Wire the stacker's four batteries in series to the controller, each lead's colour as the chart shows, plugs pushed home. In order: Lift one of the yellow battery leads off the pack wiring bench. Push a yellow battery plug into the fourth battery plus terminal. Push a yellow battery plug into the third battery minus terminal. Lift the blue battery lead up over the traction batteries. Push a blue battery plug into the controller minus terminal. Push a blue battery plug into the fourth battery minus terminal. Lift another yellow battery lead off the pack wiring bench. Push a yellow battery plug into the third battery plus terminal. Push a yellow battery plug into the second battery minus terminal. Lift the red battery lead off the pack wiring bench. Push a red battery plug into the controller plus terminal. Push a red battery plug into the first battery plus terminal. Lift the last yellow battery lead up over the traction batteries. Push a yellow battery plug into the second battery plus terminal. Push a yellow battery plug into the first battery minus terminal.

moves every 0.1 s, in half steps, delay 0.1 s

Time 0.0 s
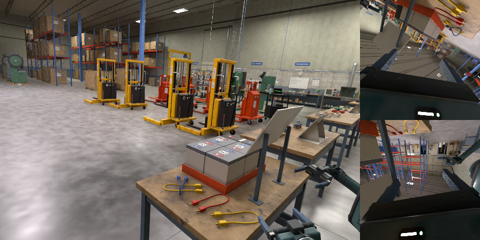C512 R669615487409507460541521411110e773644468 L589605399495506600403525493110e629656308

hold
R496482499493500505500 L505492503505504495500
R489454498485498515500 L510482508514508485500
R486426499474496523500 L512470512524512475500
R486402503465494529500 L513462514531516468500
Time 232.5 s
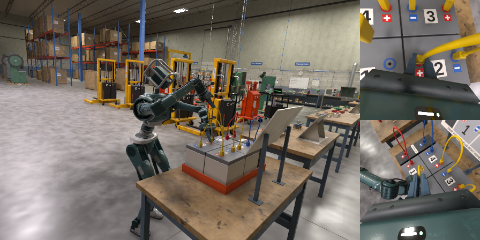C512 R559546588564572527538501407006e470544538 L562604588529577443411500455019e553571693

hold
L502518498
L502532498
L503538495
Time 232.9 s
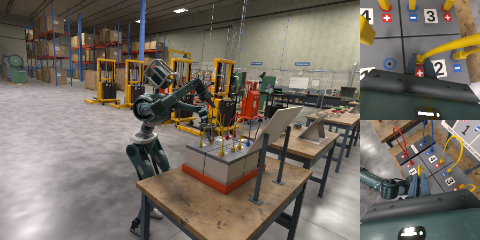C512 R559546588564572527538500407006e470544538 L562605588529577443411500455019e553571693

L503538493
L505538493
L503528495
L500516500
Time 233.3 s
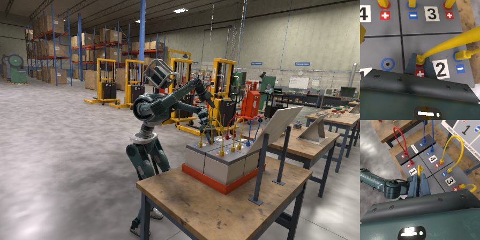C512 R558546589564572526538500407006e470545538 L562607587530576442411500455019e553573693

L499506504
L497500505
L497496505
hold
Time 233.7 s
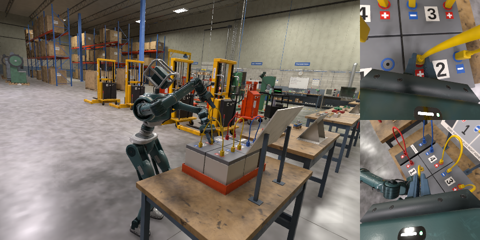C512 R559546588564572527538501407006e470545538 L562607587529576442411500455019e553573693

R498498502 L498494502
hold
hold
hold
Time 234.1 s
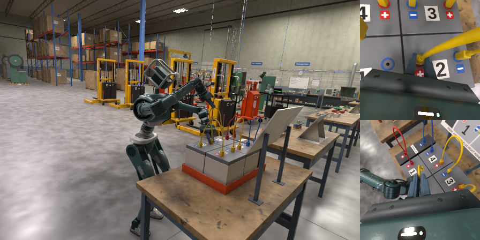C512 R559546588564572527538501407006e470544538 L562607587529577443411500455019e553573693

hold
L497494505500500500531
hold
L498496502
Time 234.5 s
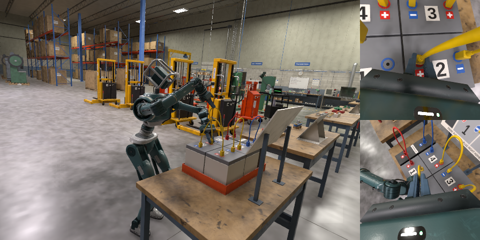C512 R559546588564572527538501407006e470544538 L562607587529577443411500455021e553573693

hold
hold
hold
hold
